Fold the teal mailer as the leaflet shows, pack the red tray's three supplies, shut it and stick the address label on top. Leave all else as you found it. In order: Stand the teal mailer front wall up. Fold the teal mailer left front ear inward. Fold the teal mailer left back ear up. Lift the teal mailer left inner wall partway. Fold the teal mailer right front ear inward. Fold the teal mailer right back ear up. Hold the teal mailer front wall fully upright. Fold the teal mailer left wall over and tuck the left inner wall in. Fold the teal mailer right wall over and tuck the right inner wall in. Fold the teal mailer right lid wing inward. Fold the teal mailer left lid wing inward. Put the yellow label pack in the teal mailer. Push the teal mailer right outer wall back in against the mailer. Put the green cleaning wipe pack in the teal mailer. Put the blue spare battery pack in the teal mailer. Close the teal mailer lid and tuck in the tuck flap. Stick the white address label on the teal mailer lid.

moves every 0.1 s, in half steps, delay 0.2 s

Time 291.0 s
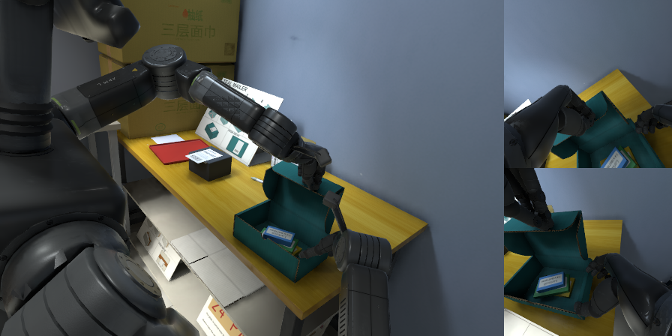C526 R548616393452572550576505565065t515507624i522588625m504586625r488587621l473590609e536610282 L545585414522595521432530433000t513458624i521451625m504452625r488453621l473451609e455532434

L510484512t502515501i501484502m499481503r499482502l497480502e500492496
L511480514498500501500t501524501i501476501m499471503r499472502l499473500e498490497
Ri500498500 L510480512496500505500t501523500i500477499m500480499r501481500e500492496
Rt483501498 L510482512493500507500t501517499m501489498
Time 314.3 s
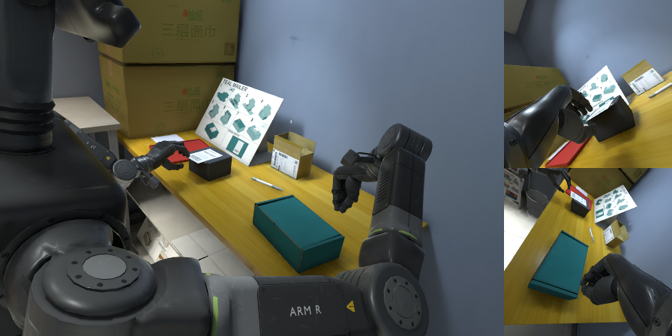C526 R562595409500600500464500593000t515541623i522551625m504549625r488551621l472553609e548579322 L452615494549554568469584456025t515473624i521433625m504433625r488432621l473430609e356566450

L527502528
L518498517
L511496510
L505496504
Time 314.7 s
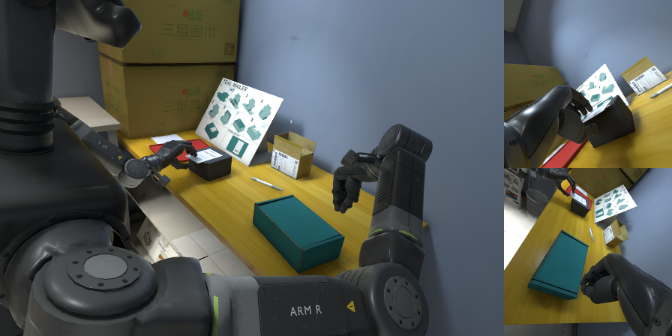C526 R562596409500600500464500593000t515541624i522551626m504549625r488551621l472553609e548579322 L457616500548554569469584456025t515473624i521433625m504433625r488432621l473430609e362566453

hold
Ri500497499
hold
hold
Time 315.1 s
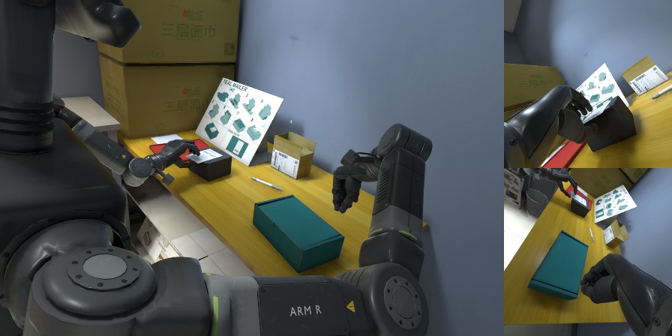C526 R562595409500600500464500593000t515541624i522551626m504549625r488551621l472553609e548579322 L459616502548554569469584456025t515473624i521433625m504433625r488432621l473430609e363567454

Lt500496500i500505500m500505500r500505500l500505500
hold
Lt500496500i500505500m500505500r500505500l500505500
Lt500497500i500505500m500505500r500505500l500505500
Ri499497499 Lt500497500i500505500m500505500r500505500l500506500
Lt500497500i500505500m500505500r500505500l500506500
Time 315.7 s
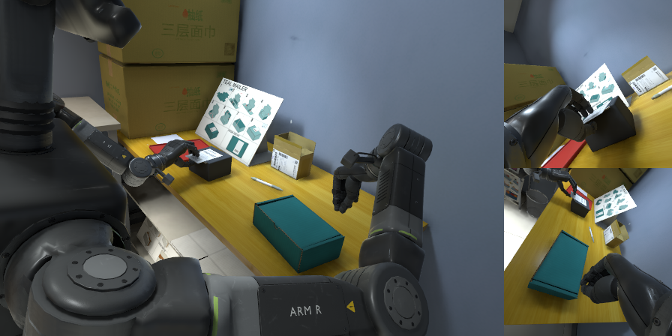C526 R562595409500600500464500593000t515541624i522551626m504549625r488551621l472553609e548579322 L459616502548554569469584456014t515469624i521439625m504439625r488439621l473437609e363567454

Lt500496500i500505500m500505500r500505500l500506500
Li500505500m500505500r500505500l500506500
Lt500496500i500506500m500505500r500505500
Lt500496500m500501499r500504500
